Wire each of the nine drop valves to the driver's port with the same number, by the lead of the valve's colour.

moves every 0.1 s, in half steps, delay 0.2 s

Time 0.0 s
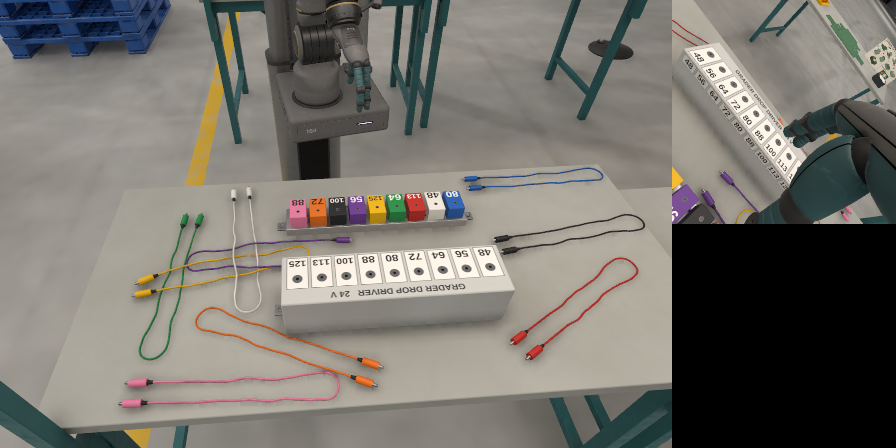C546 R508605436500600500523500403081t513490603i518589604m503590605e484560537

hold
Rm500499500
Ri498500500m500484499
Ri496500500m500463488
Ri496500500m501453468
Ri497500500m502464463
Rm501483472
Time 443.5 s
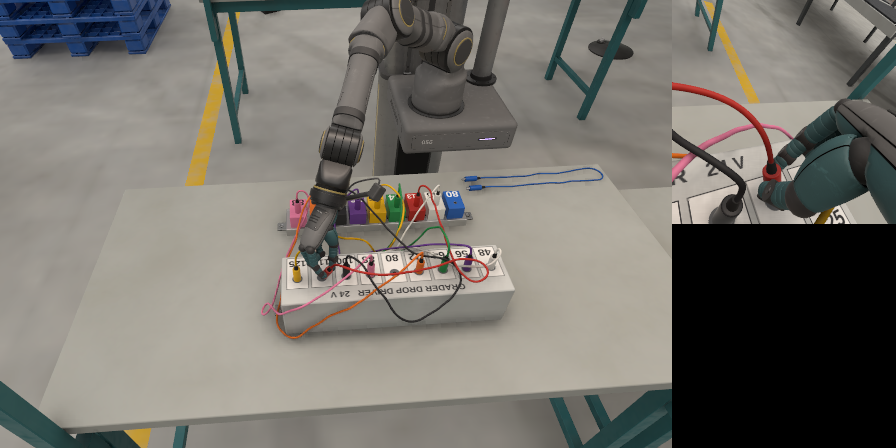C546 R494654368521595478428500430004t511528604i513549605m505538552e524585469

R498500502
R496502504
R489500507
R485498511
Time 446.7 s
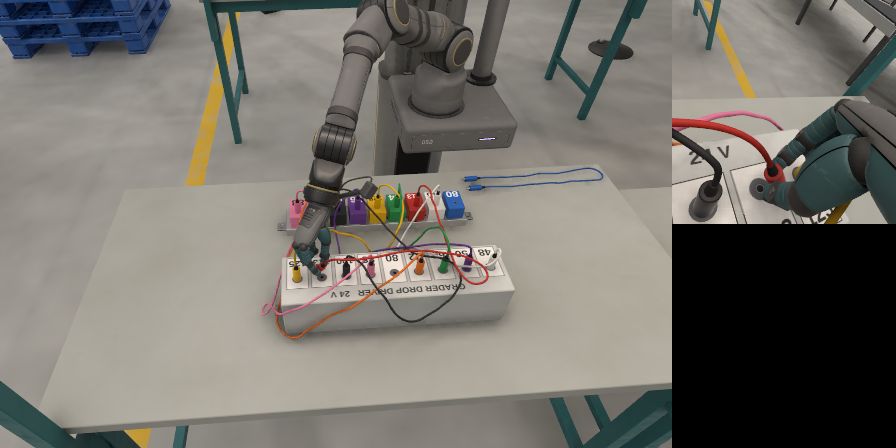C546 R491655371521595478428500430002t508529604i514548605m505538552e522585471

hold
R500498500
R500494500
R500490500
R500486500t506513496i502487495
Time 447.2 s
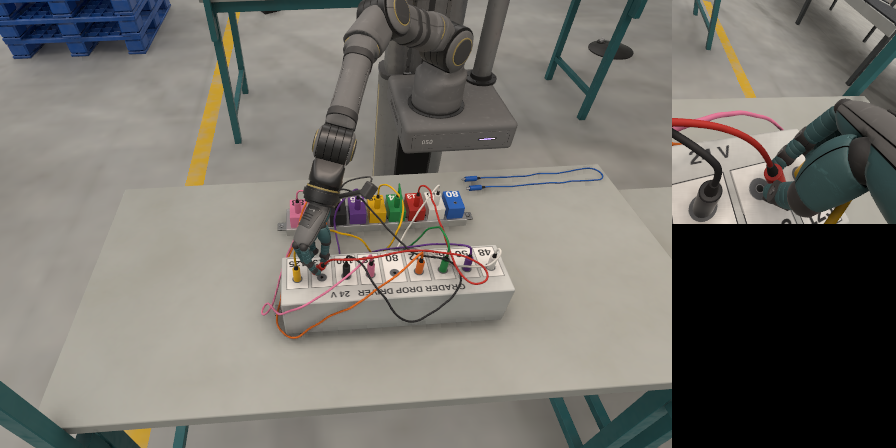C546 R491655371521595478428500430002t508529604i514548605m505538552e522585471

Rt506509498i501491497
hold
Rt505509498
hold
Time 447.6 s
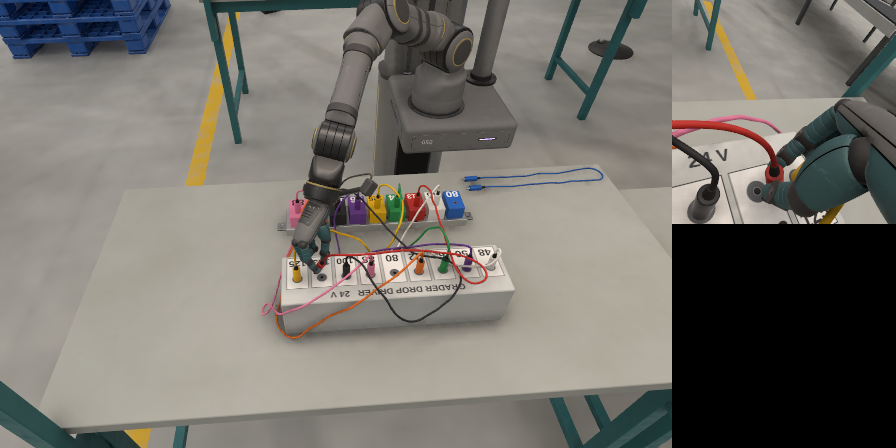C546 R491653371521595478428500430003t509528604i514549606m505538552e522584472

hold
hold
hold
R502500498
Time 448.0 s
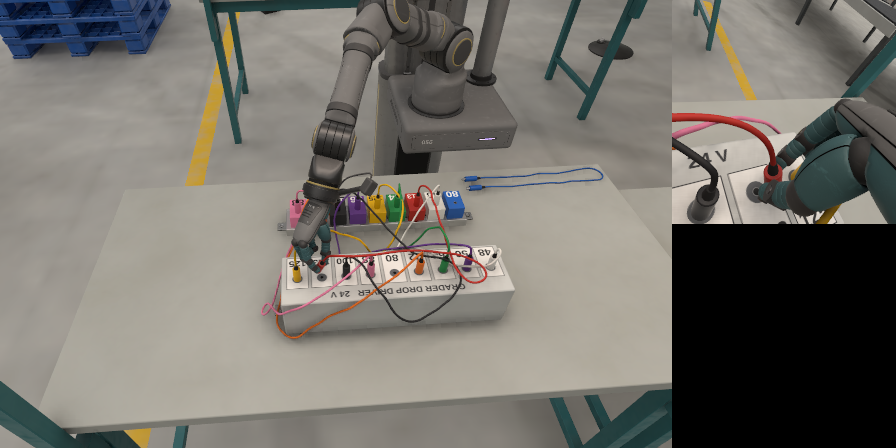C546 R491653371521595478428500430004t510527605i513549606m505538552e522584472

hold
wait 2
R511498493
R521498487
R521500487
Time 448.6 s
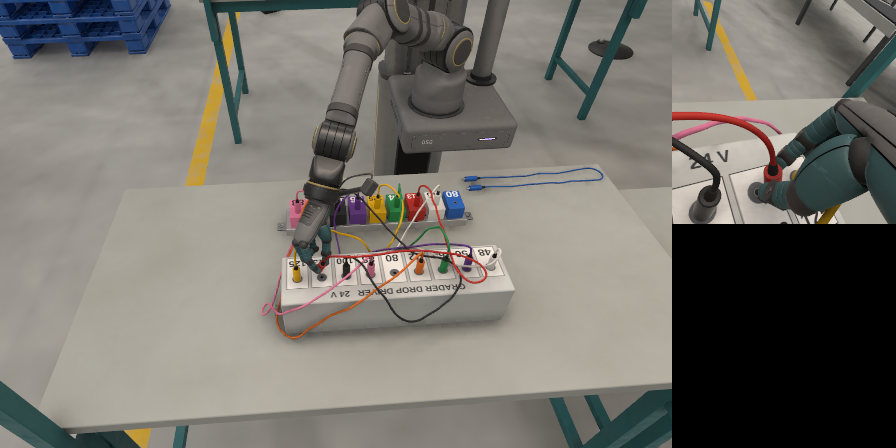C546 R491653371521595478428500430004t510527605i513549606m505538552e522585472

R515504491
R506506496
R502508498
hold
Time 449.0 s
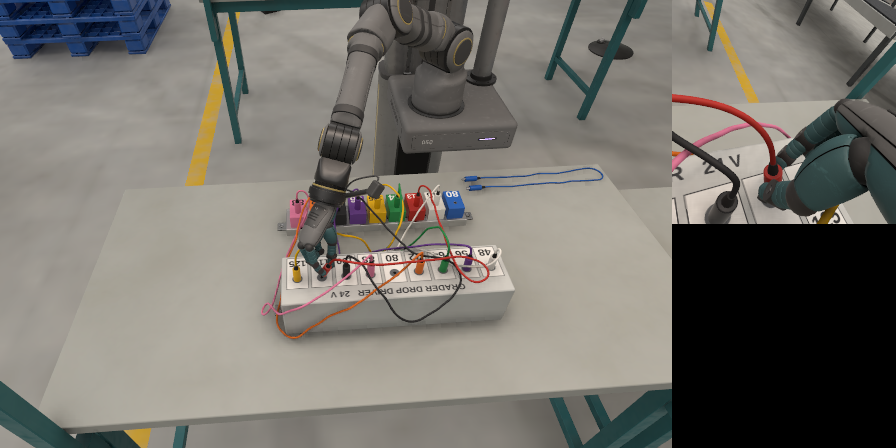C546 R494653369521595478428500430004t511527605i513549606m505538552e524584471

hold
hold
hold
R498502500
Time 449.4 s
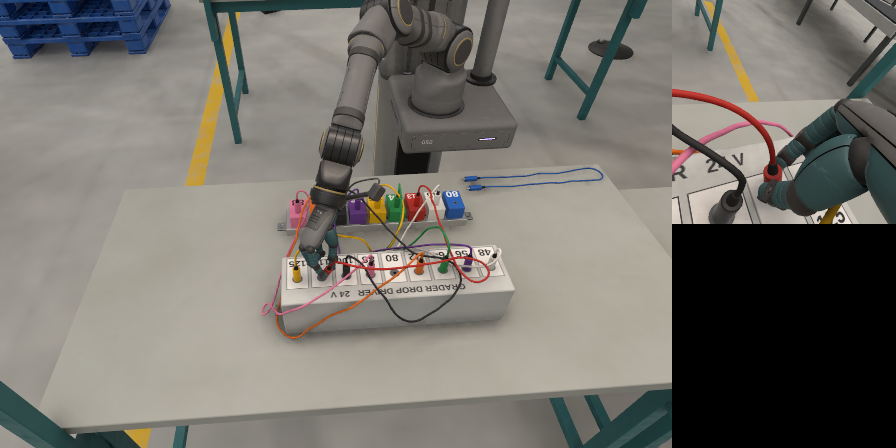C546 R494654369521595478428500430004t511527605i513549606m505538552e524585470

R496502502
R492502505
R487500507
R483500511
R481500513t503512496i502489496
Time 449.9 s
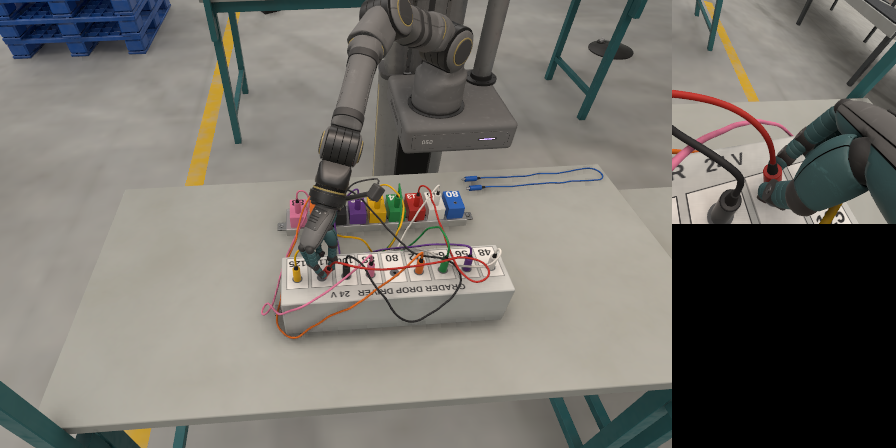C546 R494654369521595478428500430004t511527605i513549606m505538552e524585470

R483500511t502514496i502487496
R487502509t502516495i502486495
Rt501517494i502484494
R498502502t502519493i503482492
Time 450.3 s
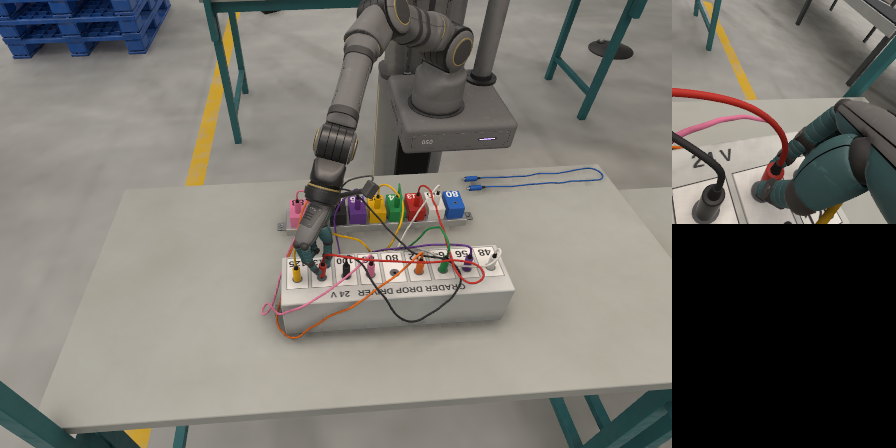C546 R491654371521595478428500430003t513527605i514549606m505538552e522585472

R502500498t502520493i504481492
R504500494
R506500494
R506502494
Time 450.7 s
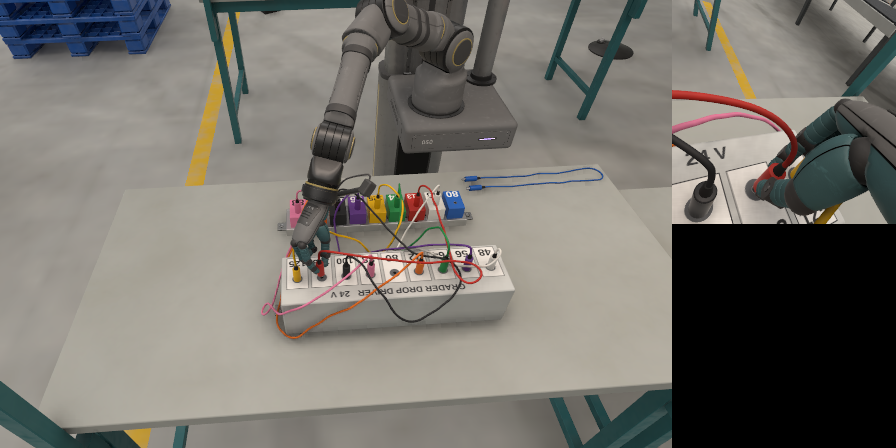C546 R490654371521595478428500430003t513528605i513548606m505538552e522585472

R504504496
R500506498
R498508500
R498510502
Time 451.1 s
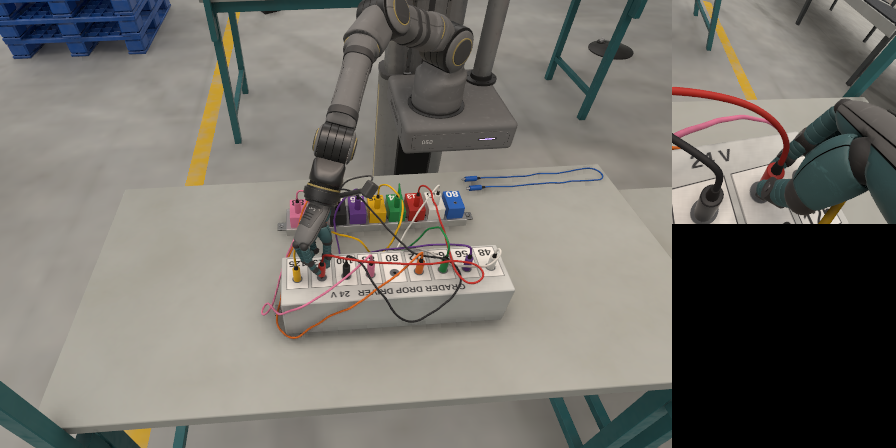C546 R491654370521595478428500430003t513528605i513548606m505538552e522585471

hold
hold
hold
R498512502502500498500t502527488i505475487
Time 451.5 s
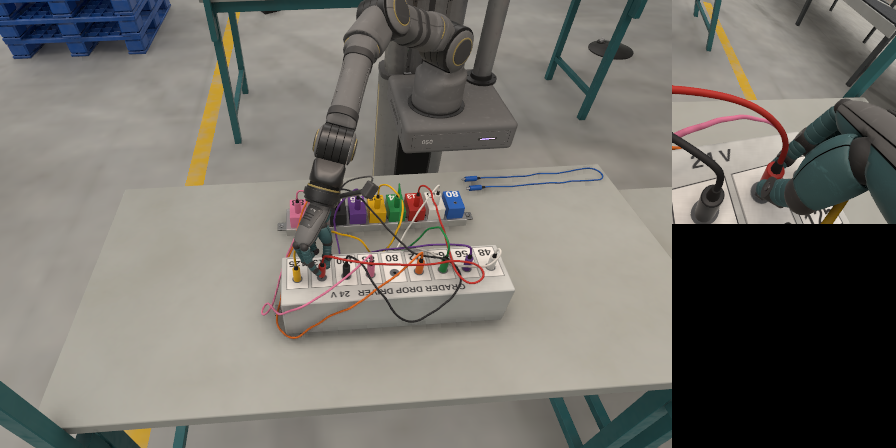C546 R491654370521595477428499430003t513528605i513548606m505538552e522585471

R498514502t503530486i506472485
R498518502i506471484
R498520502t503530485
R498522502
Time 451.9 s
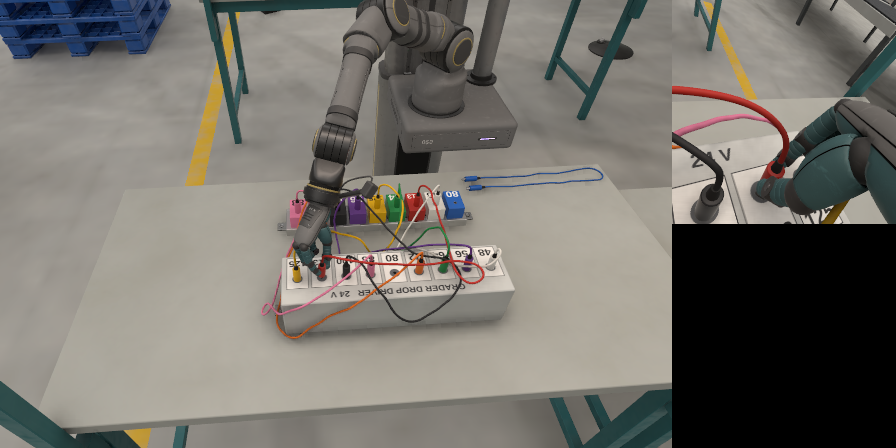C546 R491654370522595477428500430002t513528605i513548606m505538552e522586471

R498526502
R498528502
R498530502
hold
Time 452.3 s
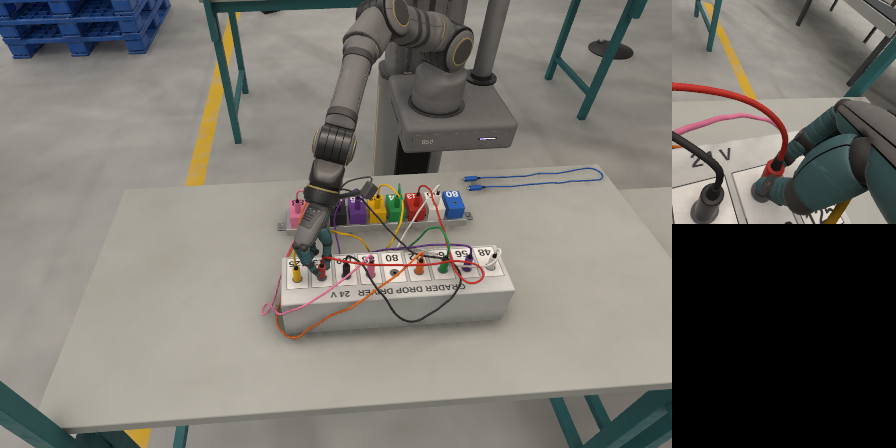C546 R491655370522595477428499430002t515529604i514548606m505538552e522586471

R500528504
hold
hold
hold
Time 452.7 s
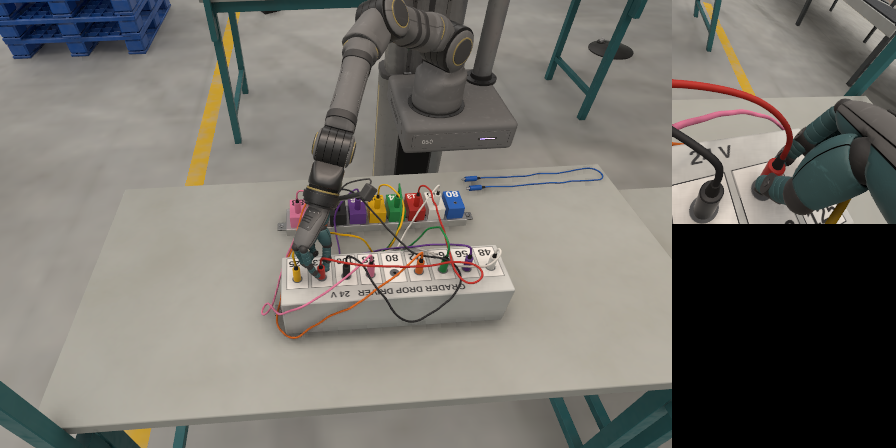C546 R491656371522595477428500430001t516530604i514549606m505538552e522586471

hold
R500510500t501526488i505473486m500500501
R500504500t499514495i502486494m500499504
R500502500t498499499i500501498m500499507
R500500502t497493500i499507499m500499508
R496484504t497492500i499507499m500500506
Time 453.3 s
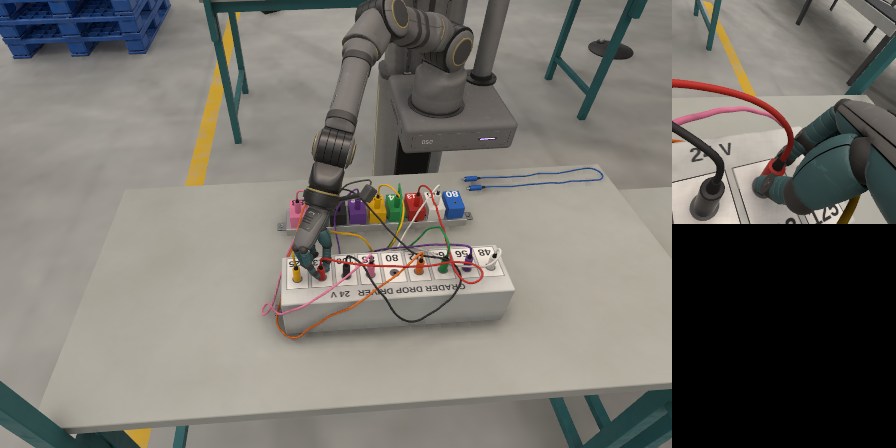C546 R491656371522595478428500430002t515529604i513550606m505537555e522586471

R493458508t497495501i499505501m500500505e505478510
R489422511t499496501i500504501m500500504
R487394513t500498500
R489390511e498470528
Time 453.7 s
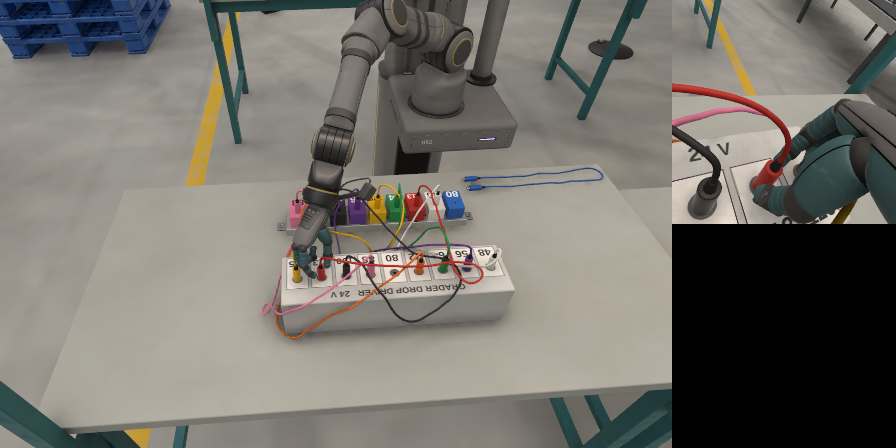C546 R490653371522595478428501430012t512522605i512557605m505536563e522584473

R493404508e498478522
R498436502m500500499e499488514
hold
Rm500500498
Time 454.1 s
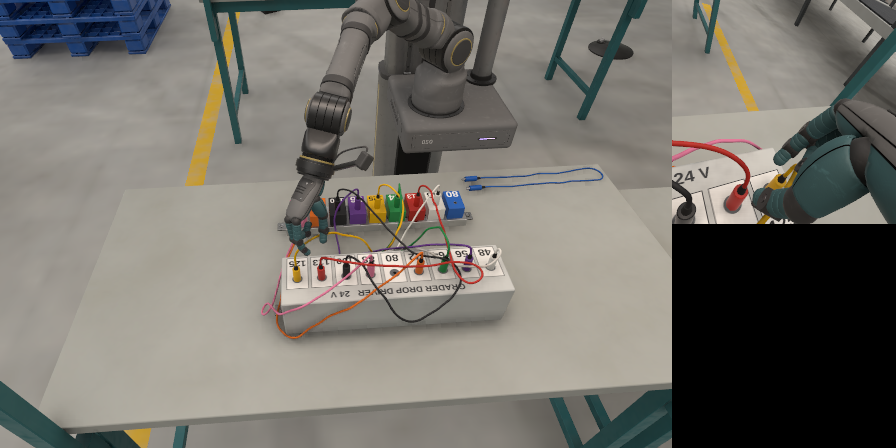C546 R489638373522595478428501430014t512521604i513558606m505536565e522580476

R500496500
hold
hold
B498496500
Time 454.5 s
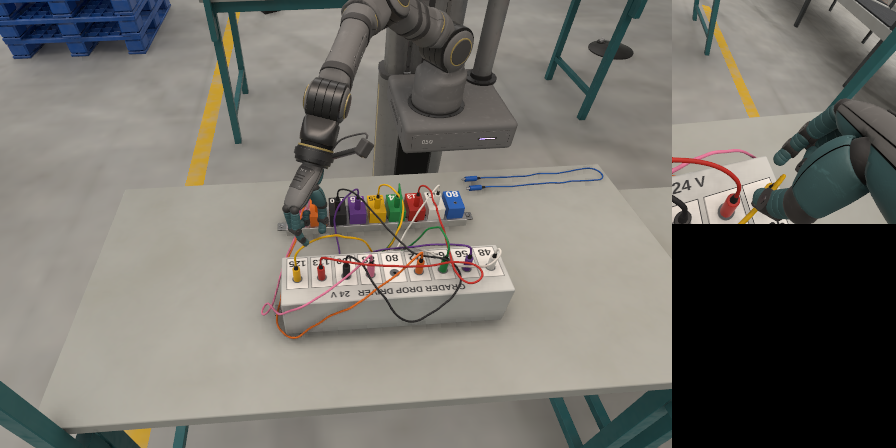C546 R489635373522595478428501430014t512521604i513558606m506536563e522580476

B492486499
B484472499
B476459498
B473453498
B473454497
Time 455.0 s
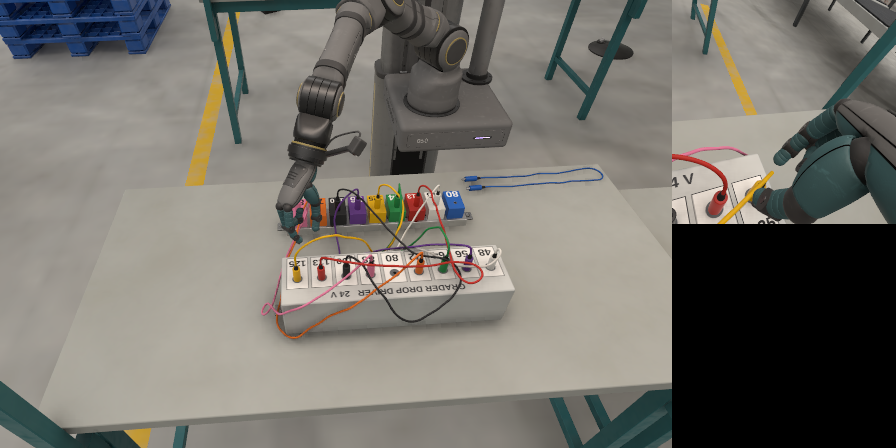C546 R481635377522595478428501430014t512521604i513558606m506536563e512580481

B478462498
B486475499
hold
hold
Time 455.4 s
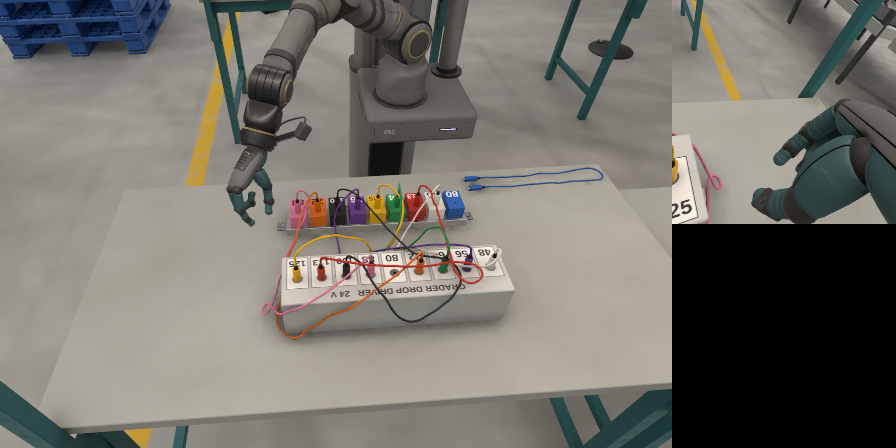C546 R461635387522595478428501431014t512521604i513558606m506536563e495580490

hold
hold
hold
hold
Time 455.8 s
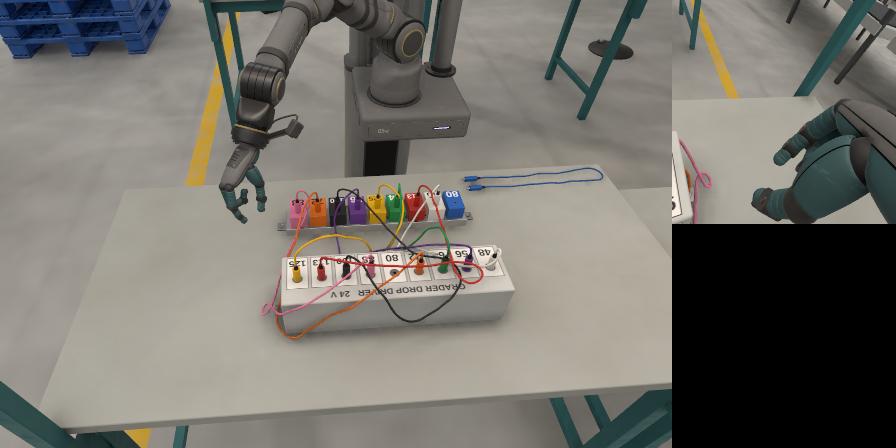C546 R461635386522595478428501431014t512521604i513558606m506536563e495580490

hold
R526498494504496504500
R555498486507492509500
R596498479511486513500
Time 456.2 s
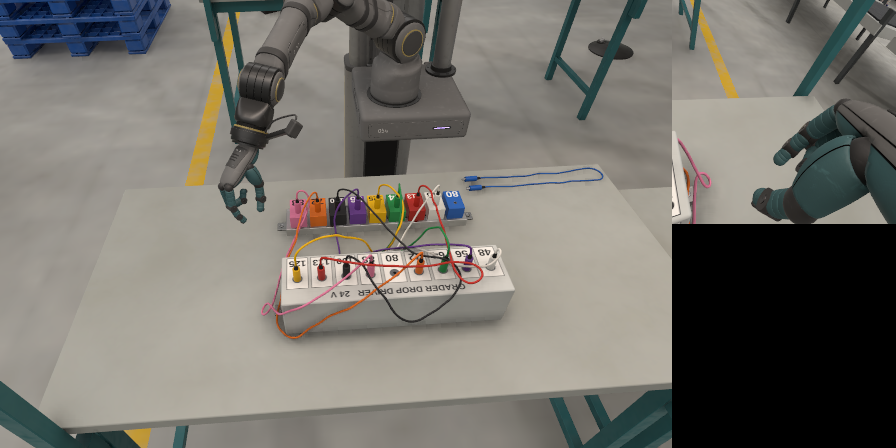C546 R461635387522595478428501431014t512521604i513558606m506536563e495580490

R622498476515482517500
R641498488517478519500
R648498502517476521500
R649498520517476521500
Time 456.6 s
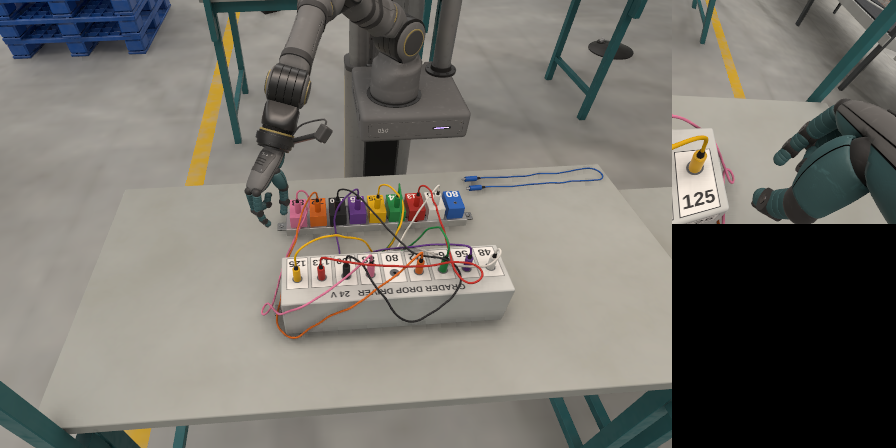C546 R474635384517597485433500426014t512521604i513558606m506536563e499577487

R646498534516476523500
R643498544516476523500
R641498552514478523500e575448523
R640500558514478523500
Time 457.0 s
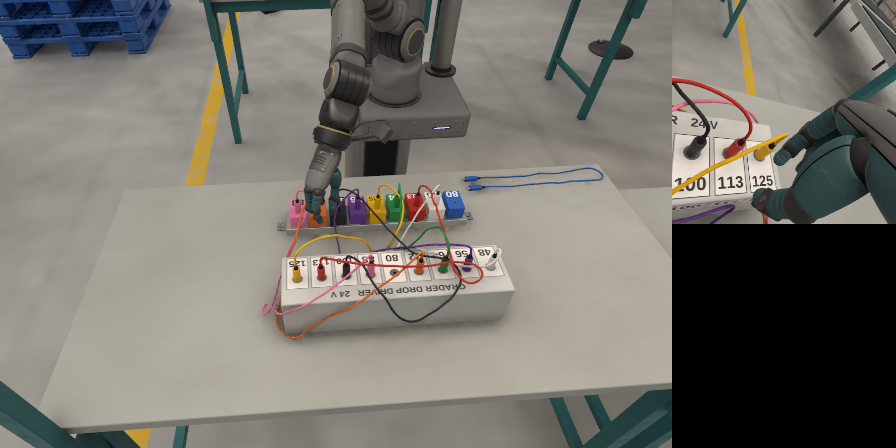C546 R499635388504600496444499417014t512521604i513558606m506536563e512567488

R638500564514478525500
R636500566514476525500
R634500569512476525500
R633504571510476525500
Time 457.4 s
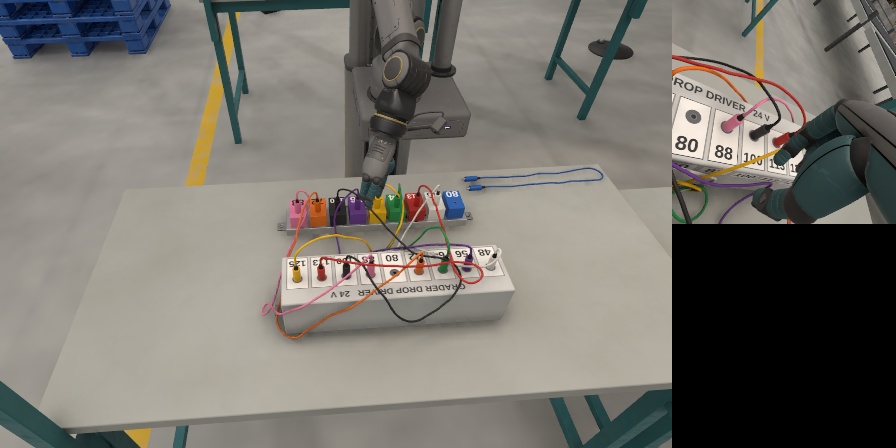C546 R521635397491600503454499411014t512521604i513558606m506536563e523560492

R631506573510478525500
R631510575510478527500
R629514577510478527500
R627520581508478527500
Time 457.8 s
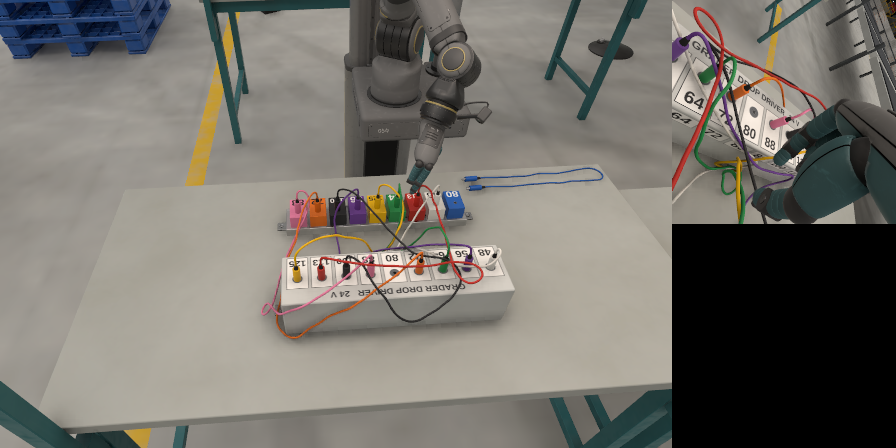C546 R541635408477597507466499406014t512521604i513558606m506536563e532556497

R623524583508476527500
R618530586506476526500
R614538588506476526500
R610546592504478526500
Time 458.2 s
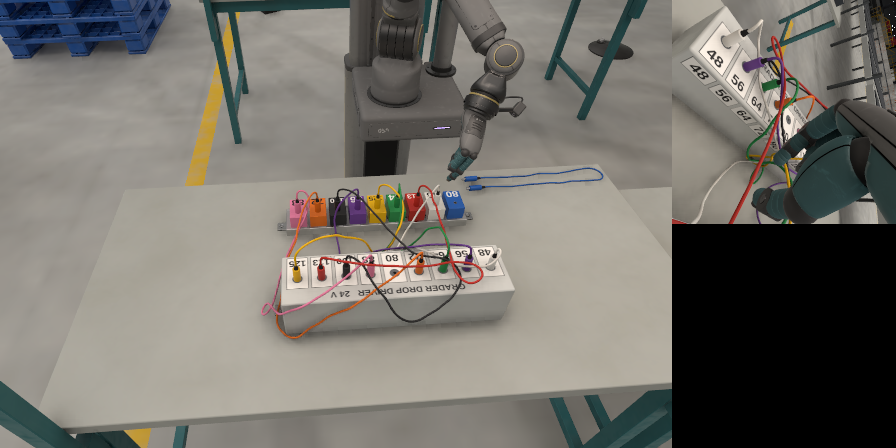C546 R560639421463592507478498402014t512521604i513558606m506536563e538556497

R606554594504478528500
R598560597502478528500
R591568599502478528500
R585576598500478526500
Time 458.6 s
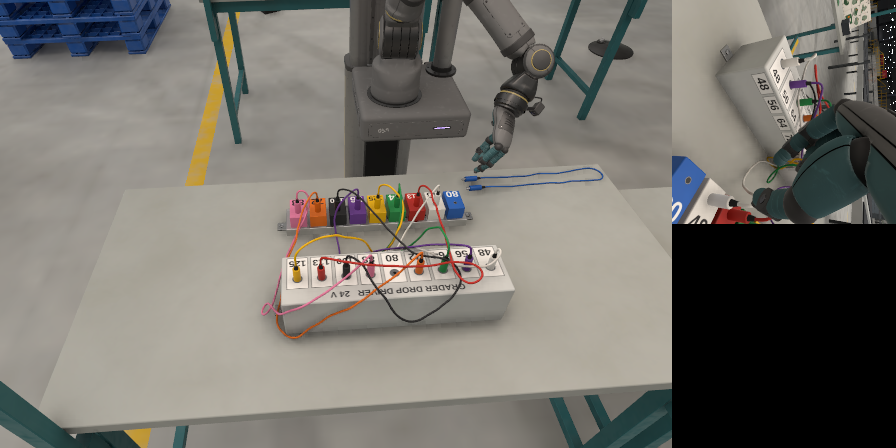C546 R576646435449586503490498401014t512521604i513558606m506536563e545559491

R581582598500478526500
R578590594498476526500
R570594589498478526500
R555590570498482522500
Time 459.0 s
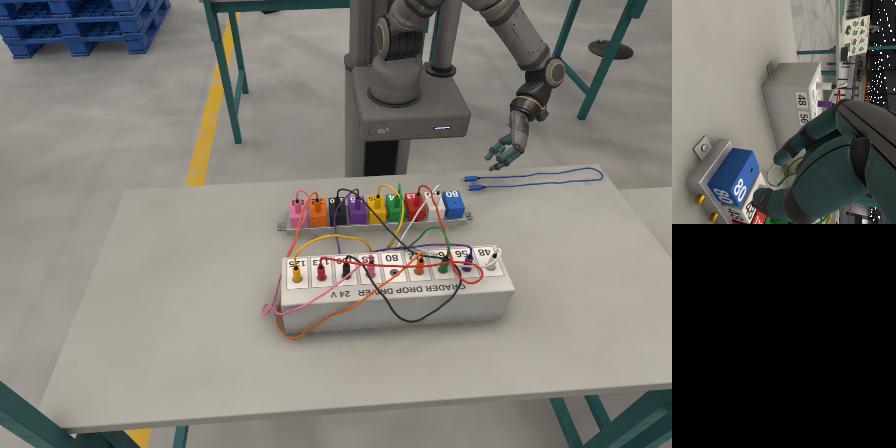C546 R588656448438578498501498400014t512521604i513558606m506536563e554565485

R537578549
R518552527
R507528513500498502500
hold
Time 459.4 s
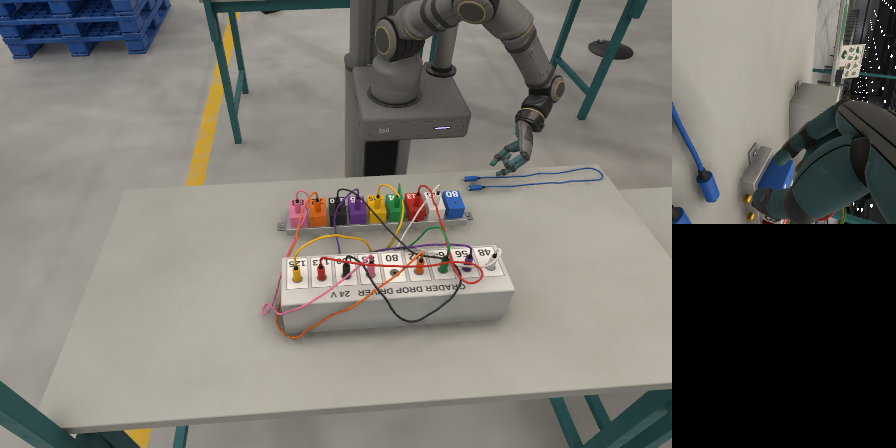C546 R597671459430571491510497401014t512521604i513558606m506536563e571579480

hold
hold
hold
hold
hold
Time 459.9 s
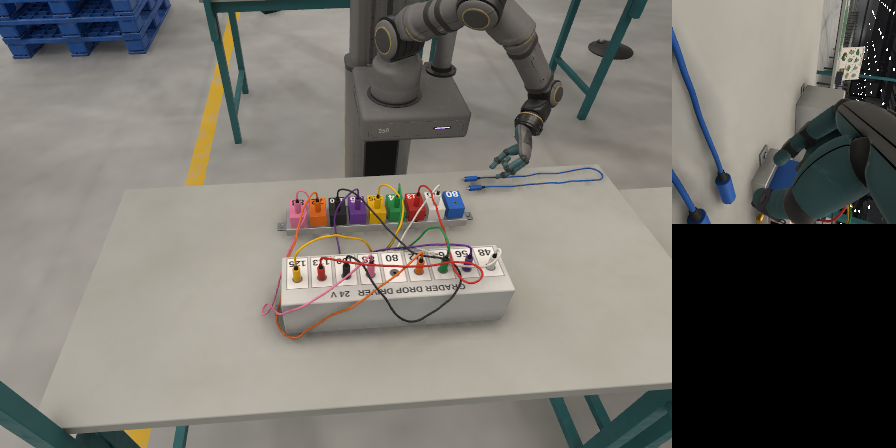C546 R597672459430571491511497401014t512521604i513558606m506536563e572581480

R496498498
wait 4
R486514497i500498499
R474530496t501505499i501493498m500500499
R464544496t500502500i500497500m499500500
R460548495502498502500t500503500i500498500
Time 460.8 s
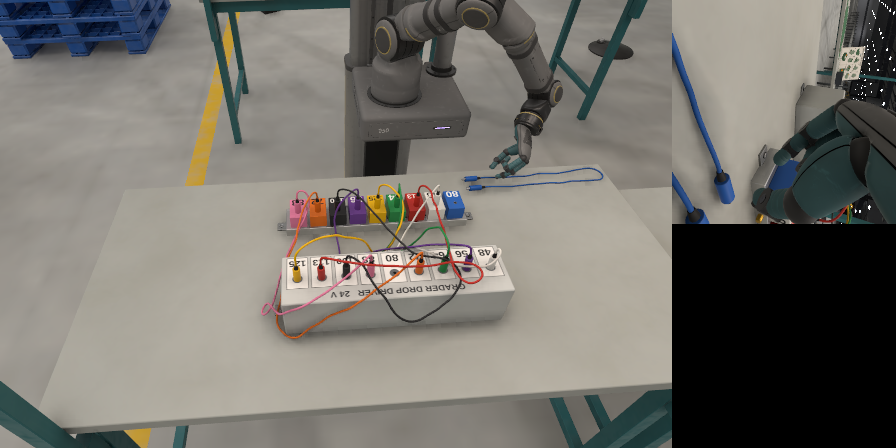C546 R596673459430571491511497401014t512521604i513557605m506536563e572581479

R462548495t501508498i501493498m500500498
R464548498t500499500i499500500m501500500
R474540498500500500500t500505499i500495499m500500499
R484532499t499497501i499504501m500500501
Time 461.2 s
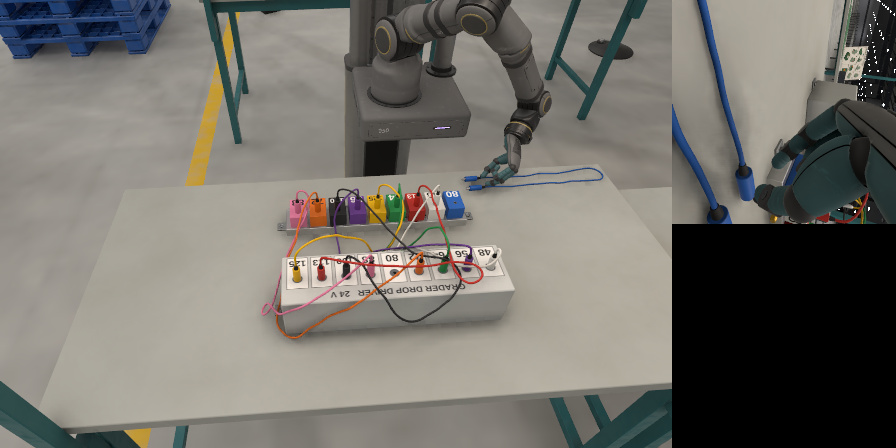C546 R591680458429570491511498401005t513527603i514551604m505536561e572584477

R492520499t500504499i500497499
Rt500497501i500504501
Ri500503501
Rt501502501i500499501
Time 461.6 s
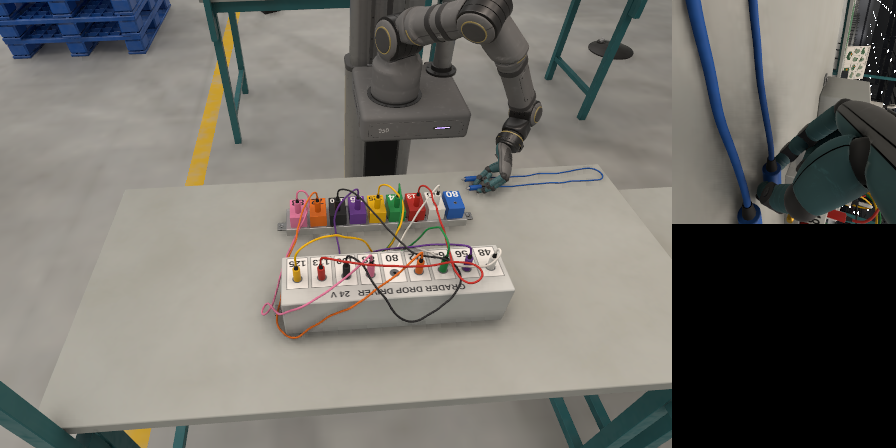C546 R588685458429570490511498401005t512527603i513552604m505536562e573586476

R498508498
Rt501504501i500497501
R496508498t502505500i501496500
Rt502504499i501498499
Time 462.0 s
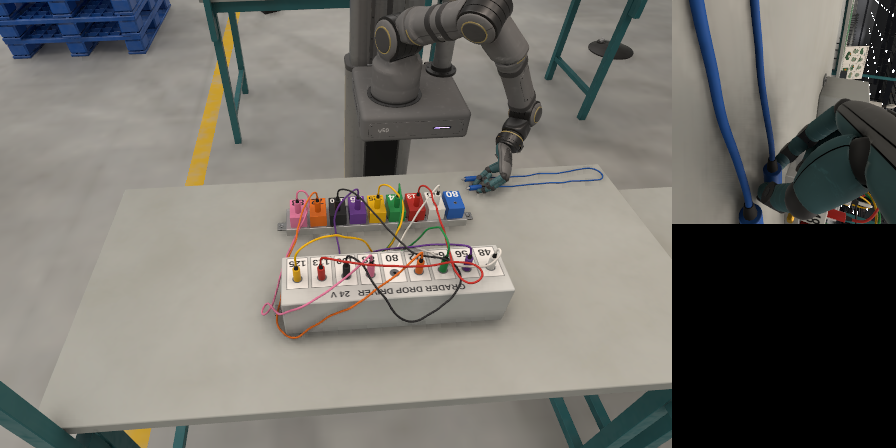C546 R589684458429570490511497401005t511527604i513552605m505536562e573586476

Rt503510497i502492497m500500499
Rt503516494i503485494m500500497
Rt503517494i503484494
Ri503483494m500500497
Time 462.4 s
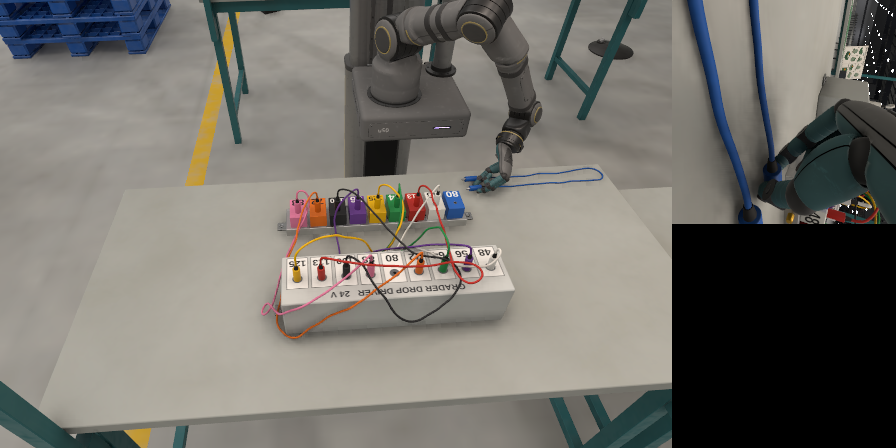C546 R589684458429570490511497401003t511529604i513551605m505536562e573587476

Rm500500497
hold
Rt503516494m500500497
R496506502
R496500500
R496488500m500500498e488492497
R496474500
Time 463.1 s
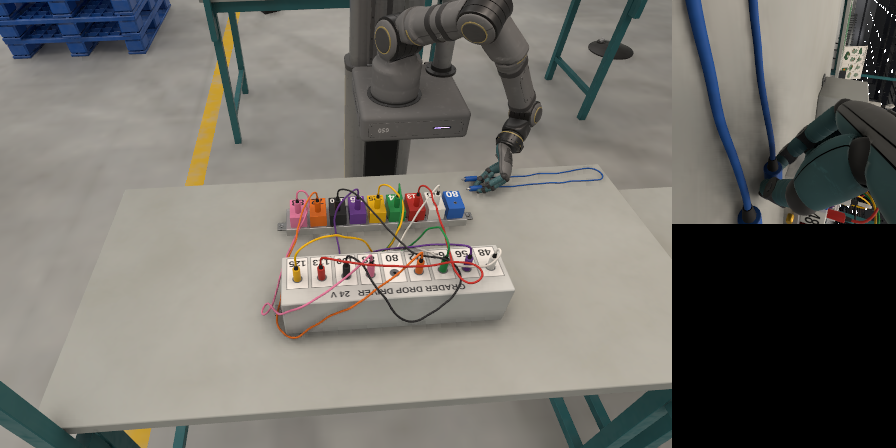C546 R589684458429570490511497401002t511530604i513550605m505537556e573586476

R496458500
R498448500t502511497i502488496m500501498
R498452500t501506498i501492497
R498466500
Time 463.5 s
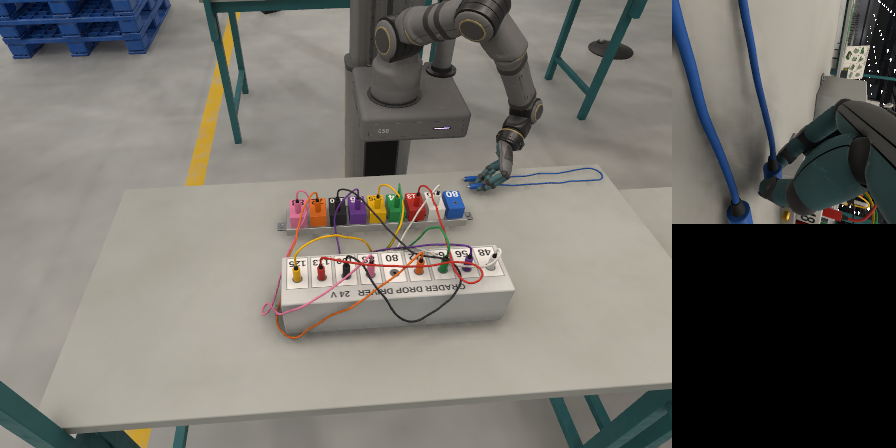C546 R588681458429570490511498401002t512530604i513550605m506537554e570583477

R498482500
Rt502508498i501493498
hold
hold
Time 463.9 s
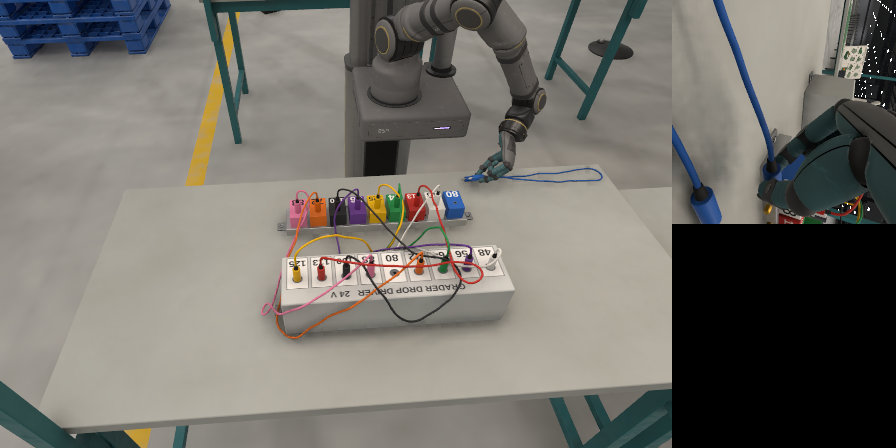C546 R588676458429570490511498401003t512528604i513550605m506538553e569580478

hold
R498474496500500496500
R499448492501498492500
R499418482503494480500
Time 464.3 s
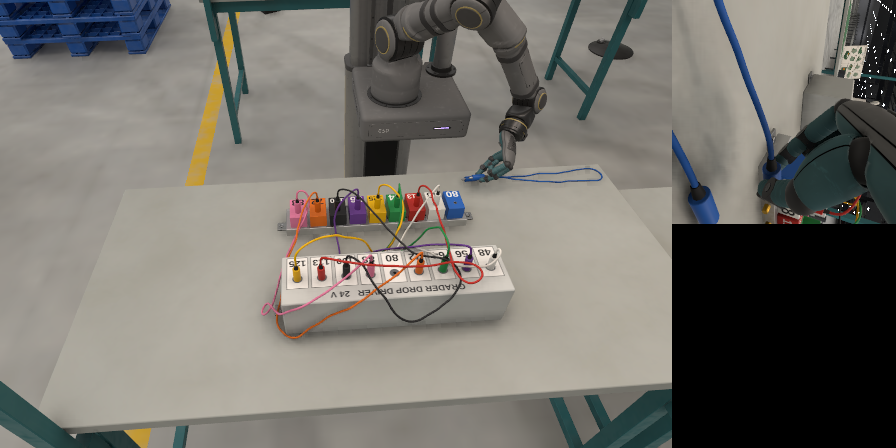C546 R588675458429570490511498401003t512528604i513550605m506538553e568579478

R500404468506490468500
R503400452507488458500t500509497i501491497
R504404436507486454500t501511496i502489496
R505414422509486453500t501513495i502487495
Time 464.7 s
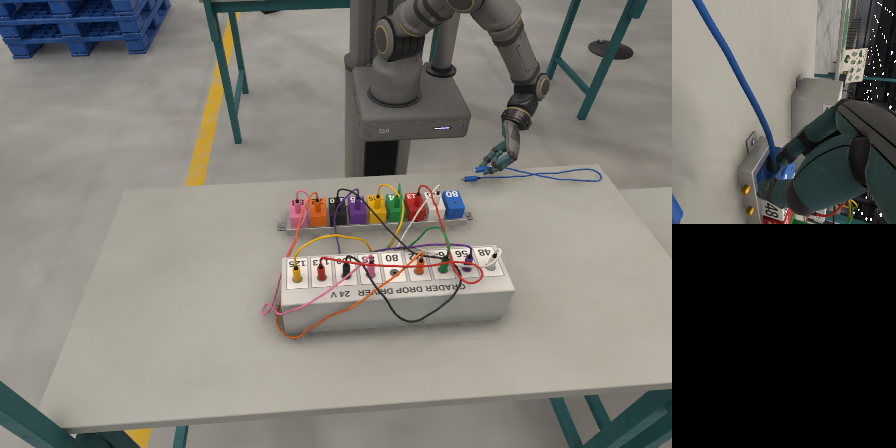C546 R589664455438578490514498401003t512528604i513550605m506538553e557566485

R506424412511486453500t501507498i501493498
R503432404511486453500
R495440399511486453500e445474542
R483450395511486451500
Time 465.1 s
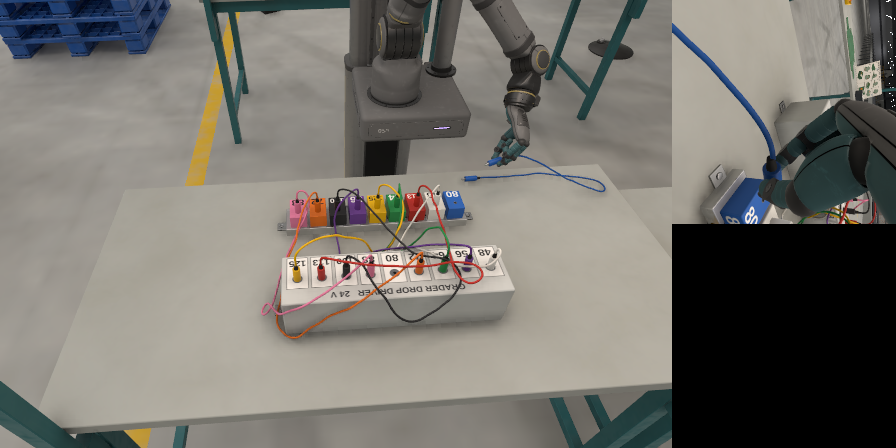C546 R591653446457590491520499402003t512529604i513550605m506538553e547558494

R465462397513486451500t501508497i501492497
R442480410513486451500
R420500432513486451500
R409518476515486453500t501508498i501493498
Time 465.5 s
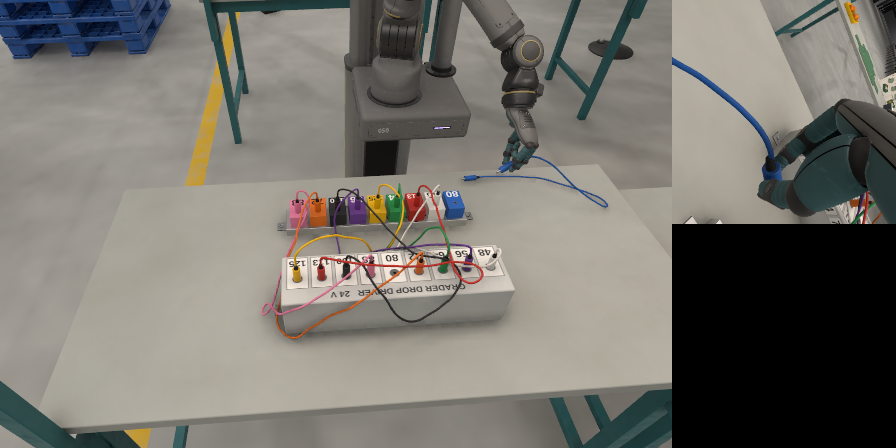C546 R589645429484599496528501404003t512528604i513550605m506538553e536555499

R407532514515486453500
R415546540515488453500
R426558549515488455500
R447564540513490463500i501491497
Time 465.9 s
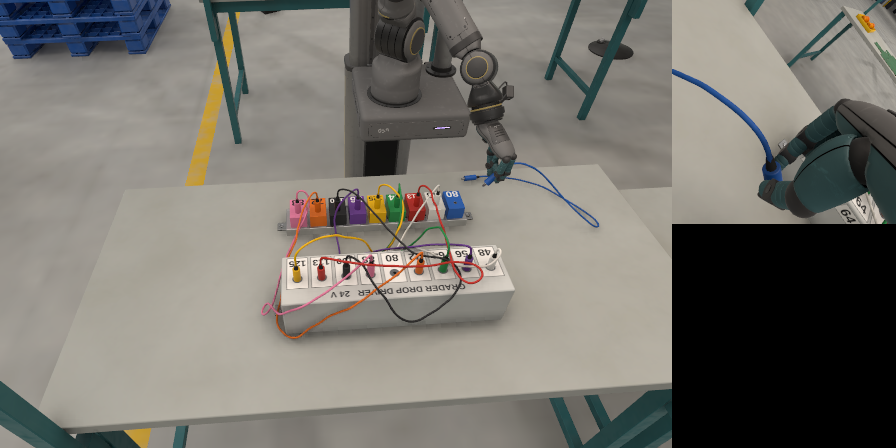C546 R578647424506600504534501406003t512528604i513550605m506538553e525556499

R468564528510494475500t501507498i501492497
R485548515
Ri501493498
hold
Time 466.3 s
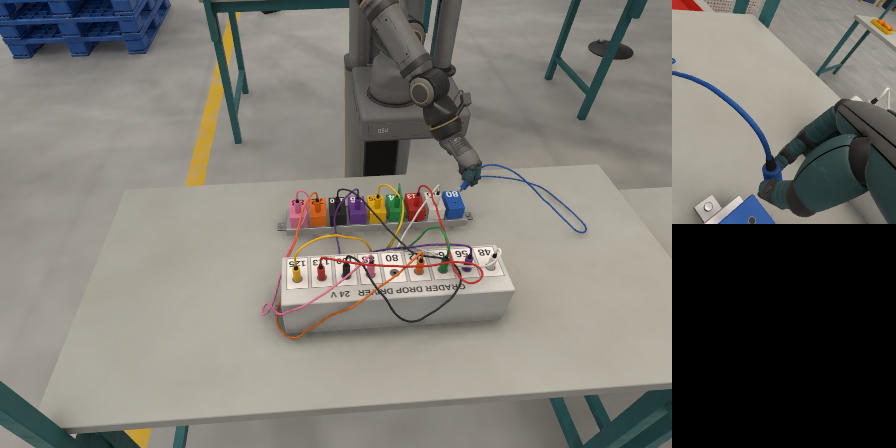C546 R569656431526596511540500408003t512528604i513550605m506538553e504566498

hold
hold
hold
hold
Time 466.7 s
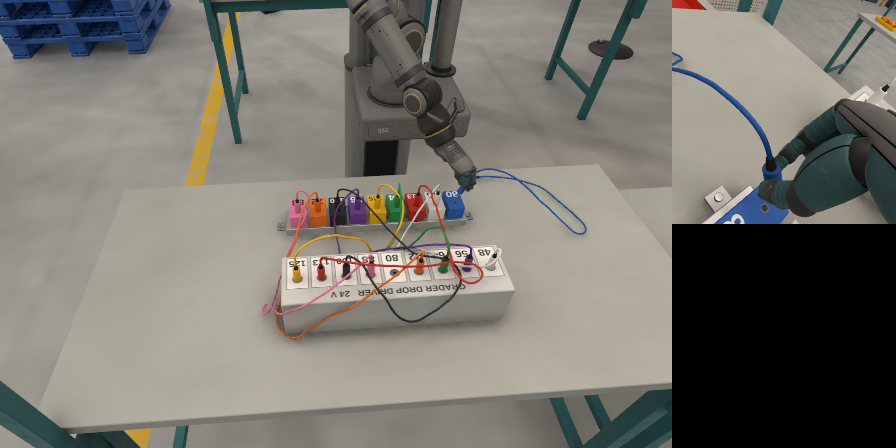C546 R569660432528595513540500408003t512528604i513550605m506538553e503567496

R500504500500500498500
R500508500502500496500
R500512502502500494500
R500516502503500492500
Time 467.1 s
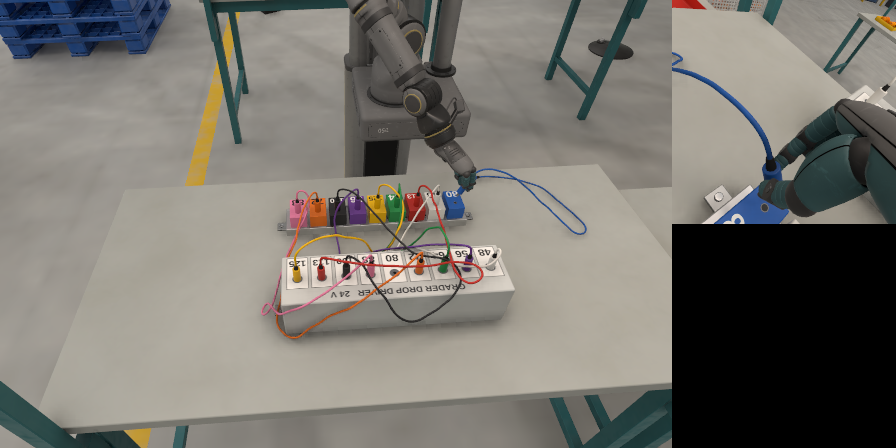C546 R569660432529595513540500408003t512528604i513550605m506538553e503568496

R500522502
R500526500
R500524500
R500518498
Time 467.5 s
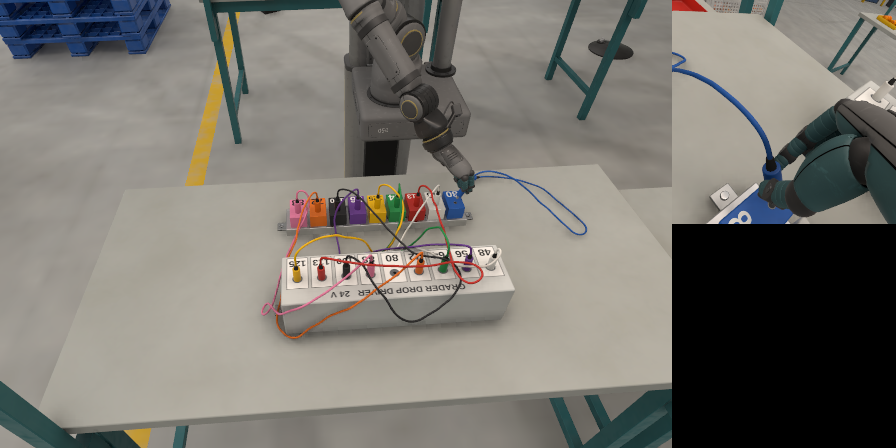C546 R569663433532594514540500408003t512528604i513550605m506538553e501569495

hold
hold
hold
hold
